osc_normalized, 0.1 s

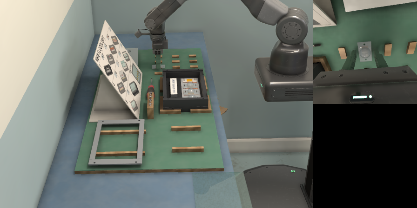R 587 -226 37, 0 0 -100, 0 -100 0, 45. Base. Camera 556 1758 932, 2 -87 -49, -100 -1 -3

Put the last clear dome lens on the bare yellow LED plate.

[0.000, 0.000, -0.005, 0.000, 0.000, 0.000, 0.18, 0.000, 0.000, 0.000]
